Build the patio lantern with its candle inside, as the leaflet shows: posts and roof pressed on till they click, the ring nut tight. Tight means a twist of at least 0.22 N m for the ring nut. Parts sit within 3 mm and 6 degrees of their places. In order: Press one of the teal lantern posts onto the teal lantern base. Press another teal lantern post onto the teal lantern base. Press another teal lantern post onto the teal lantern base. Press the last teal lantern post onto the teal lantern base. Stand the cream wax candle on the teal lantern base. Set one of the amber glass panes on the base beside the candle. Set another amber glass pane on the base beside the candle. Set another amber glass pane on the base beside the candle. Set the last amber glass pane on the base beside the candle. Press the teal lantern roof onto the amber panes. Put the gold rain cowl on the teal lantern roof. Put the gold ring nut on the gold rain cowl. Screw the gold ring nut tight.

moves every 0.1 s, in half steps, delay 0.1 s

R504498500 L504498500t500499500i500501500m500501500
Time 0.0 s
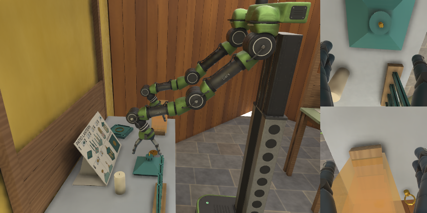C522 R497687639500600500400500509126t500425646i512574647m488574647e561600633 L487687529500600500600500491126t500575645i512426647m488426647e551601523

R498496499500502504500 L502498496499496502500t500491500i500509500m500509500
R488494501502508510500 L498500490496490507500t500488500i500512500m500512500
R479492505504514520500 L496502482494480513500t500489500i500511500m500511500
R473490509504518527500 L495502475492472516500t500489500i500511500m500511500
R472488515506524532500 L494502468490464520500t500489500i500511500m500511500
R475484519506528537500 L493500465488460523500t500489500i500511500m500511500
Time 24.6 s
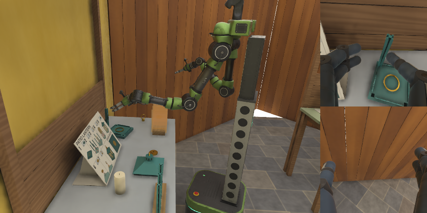C522 R558623788463537585580467550126t500425646i512574647m488574647e645647702 L427659624416553505507502600041t500530645i512471647m488471646e559640604

L588484378502456501500
L585488375502456501500
L583492374502456501500
L583494374500456500500
L582496373500458500500
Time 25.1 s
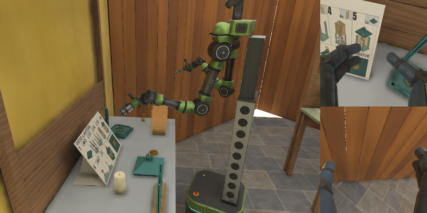C522 R558623788463537585580467550126t500425646i512574647m488574647e645647702 L443656599418554481478500598042t500530645i512471647m488471646e577645603

L582496373500458500500
L582496373499458502500
L583498374500456500500
L583498374500456500500
L582498373500456500500
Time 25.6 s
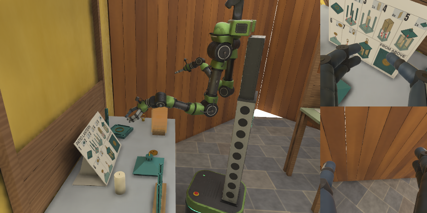C522 R558623788463537585580467550126t500425646i512574647m488574647e645647702 L459656573426554459452500588042t500530645i512471647m488471646e589647604

L582498373498458499500
L582498373498458499500
L582498373498458499500
L582498373500456500500
L582500373500456500500
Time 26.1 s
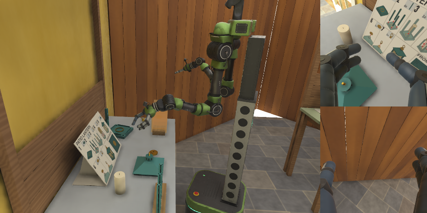C522 R558623788463537585580467550126t500425646i512574647m488574647e645647702 L475656548441554440429501571042t500530645i512471647m488471646e596647605

L582500373500456500500
L582500373498456499500
L582500373498456499500
L582502373500456500500
L581506370500456500500
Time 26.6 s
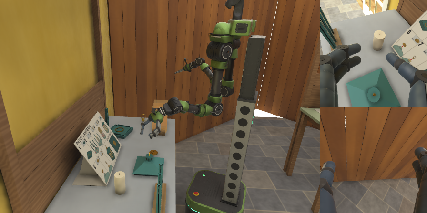C522 R558623788463537585580467550126t500425646i512574647m488574647e645647702 L491656522460554426412500547042t500530645i512471647m488471646e595647605

L577510369500454500500
L573516369500454500500
L565524370500454500500
L553532377500458500500
L540540390500464500500
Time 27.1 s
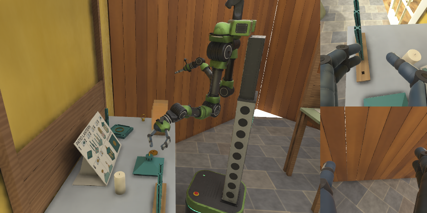C522 R558623788463537585580467550126t500425646i512574647m488574647e645647702 L505660497484554418402500519042t500530645i512471647m488471646e590647600

L526544412500472500500
L515540434500482500500
L506528461500490500500
L504514479
hold
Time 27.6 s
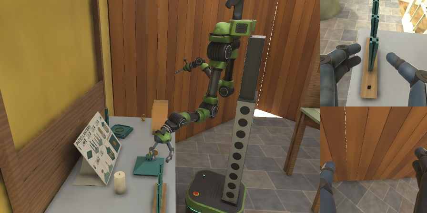C522 R558623787463537585580467550126t500425646i512574647m488574647e645647702 L508667484495555416400500506042t500530645i512471647m488471646e585646594

hold
hold
L502512487t500496500i500504500m500504500
L499524475t500495500i500505500m500505500
L498536463t500495500i500505500
L498540459t500495500i500505500m500505500
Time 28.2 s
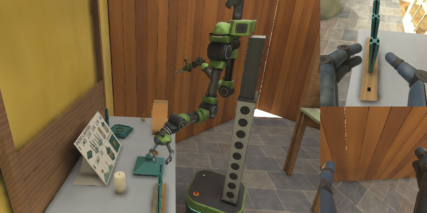C522 R558623788463537585580467550126t500425646i512574647m488574647e645647702 L508670481495555416400500506034t500526645i512475647m488475646e584645592

L500534464499500502500t500495500i500505500m500505500
L502524474t500495500i500505500
L503512486t500495500i500505500m500505500
Lt500495500i500505500m500504500
L503500499t500495500i500505500m500505500
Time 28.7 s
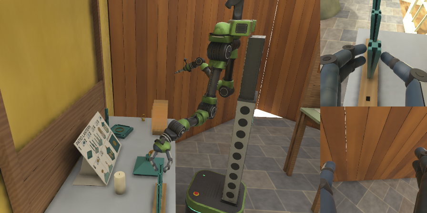C522 R558623787463537585580467550126t500425646i512574647m488574647e645647702 L507675475495554416400500506020t500519645i512482647m488481646e582645588

Lt500495500i500505500m500505500
Lt500501500i500501500m500505500
Lt500493497i500505498m500505498
Lt500479490i500516493m500515494
Lt500467481i500525488m500523488
L502490501t500466479i500527486m500527486
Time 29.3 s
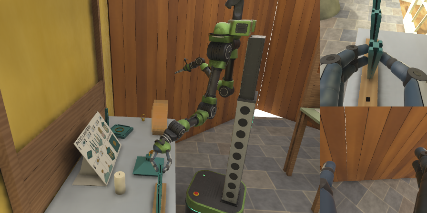C522 R558623787463537585580467550126t500425646i512574647m488574647e645647702 L507675475495554416400500506012t500515645i512485646m488485646e582645588

L502482501i500528486
L502468501
L502456501t500469481
L502448501
L504448502
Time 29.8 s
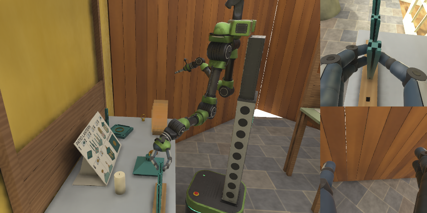C522 R558623787463537585580467550126t500425646i512574647m488574647e645647702 L507671475495554416400500506011t500513644i512485646m488485646e581644588

L504462502
hold
hold
hold
hold
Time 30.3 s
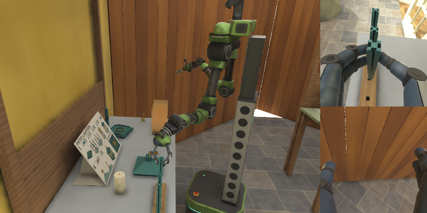C522 R558623787463537585580467550126t500425646i512574647m488574647e645647702 L507665475495554416400500506011t500513644i512485646m488485646e581644588

Lm500528485
hold
L504496502
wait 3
L501474507500504500500
L497452514498508499500
L487430536499518497500
L475422559499526497500
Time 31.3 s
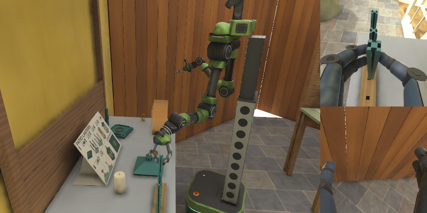C522 R558623787463537585580467550126t500425646i512574647m488574647e645647702 L506661476493554416400500509011t500513644i512485646m488485646e582645588

L461428588499534497500
L452440608499538497500
L444456624499538497500
L441470631500538500500
L437478634500536500500
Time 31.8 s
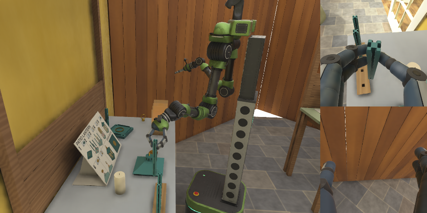C522 R558623787463537585580467550126t500425646i512574647m488574647e645647702 L497650495475554419405502531011t500513644i512485646m488485646e585646595

L439486635502536501500
L438490637500536500500
L438494637500534500500
L438494637500534500500
L439496635502534501500
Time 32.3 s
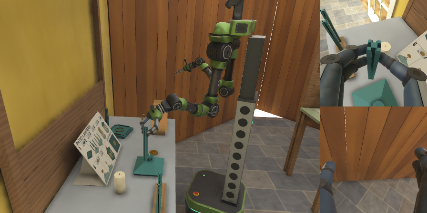C522 R558623787463537585580467550126t500425646i512574647m488574647e645647702 L484648522457554427415503552011t500513644i512485646m488485646e589647601

L439498635502534501500t500470482i500529485
L439500635502534501500
L439498635500534500500
L438498637500534500500
L440498638500534500500
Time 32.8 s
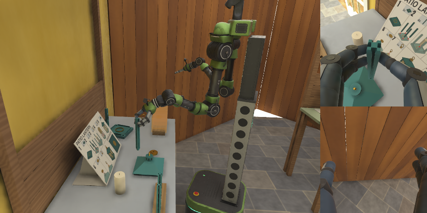C522 R558623788463537585580467550126t500425646i512574647m488574647e645647702 L471648548442554439428503570011t500513644i512485646m488485646e590647603

L440500638502534501500
L441500636501534503500
L441500636501534503500
L441500636502534501500
L441500636500534500500
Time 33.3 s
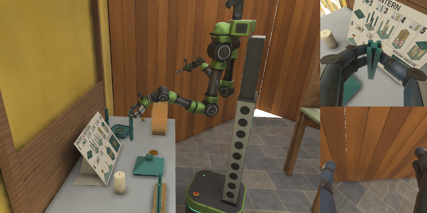C522 R558623788463537585580467550126t500425646i512574647m488574647e645647702 L459648576430554453446502584011t500513644i512485646m488485646e587647604

L441498636500534500500
L441500636500534500500t500470483m500529484
L440498638502532501500
L442500639502532501500
L443500637502532501500
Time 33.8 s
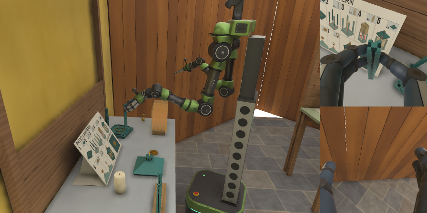C522 R558623788463537585580467550126t500425646i512574647m488574647e645647702 L446648603422554469465502594011t500513644i512485646m488486646e577645605

L443500637500534500500
L443502637500534500500
L443502637500534500500
L444504638502534501500
L444506638502534501500
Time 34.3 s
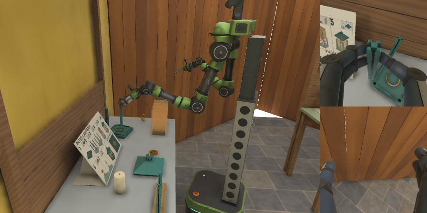C522 R558623788463537585580467550126t500425646i512574647m488574647e645647702 L435649630417554487486503599011t500513644i512485646m488486646e564642610

L444510638502534501500
L445516636500536500500
L447530632500538500500
L451544625500538500500
L460562603502536501500
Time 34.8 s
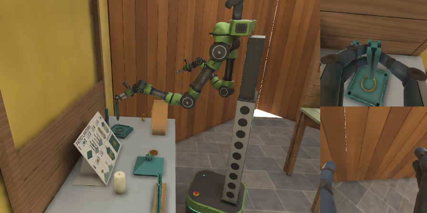C522 R558623788463537585580467550126t500425646i512574647m488574647e645647702 L423653658416554507510503599011t500513644i512485646m488486646e550635616

L470574577502532501500
L484576546500526500500
L493566523
L498544508
L502522501501504498500
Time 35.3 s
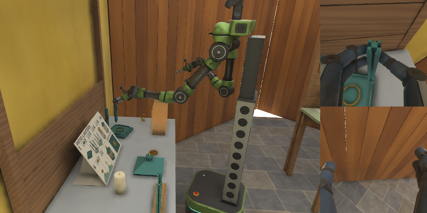C522 R558623788463537585580467550126t500425646i512574647m488574647e645647702 L418667671419554522528503596011t500513644i512485646m488486646e542629619

L503506499
L503500499
hold
hold
hold
hold
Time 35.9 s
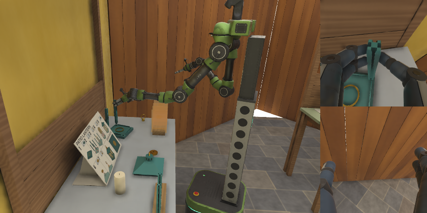C522 R558623788463537585580467550126t500425646i512574647m488574647e645647702 L418669671419555523529502596011t500513644i512485646m488486646e541629619

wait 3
L502500496501502503500
L502504496
L502506496
L503506499499502502500t500471484i500529484m500529483
L503508499
L503510499
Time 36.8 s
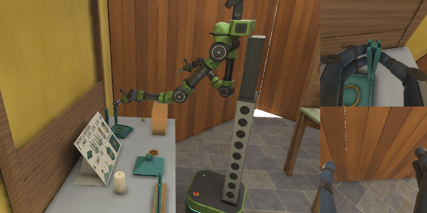C522 R558623788463537585580467550126t500425646i512574647m488574647e645647702 L418670671419554524530502595011t500514644i512486646m488486646e541629619

L503516499
L503520499
L503524499
L503528499
L503526499
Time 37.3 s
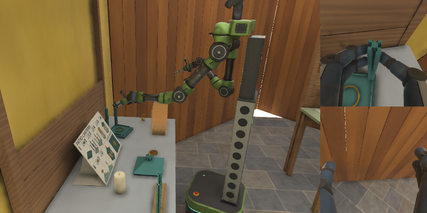C522 R558623788463537585580467550126t500425646i512574647m488574647e645647702 L418674671419553524530503595011t500514644i512486646m488486646e540628619

L503522499
L505524498
hold
hold
hold
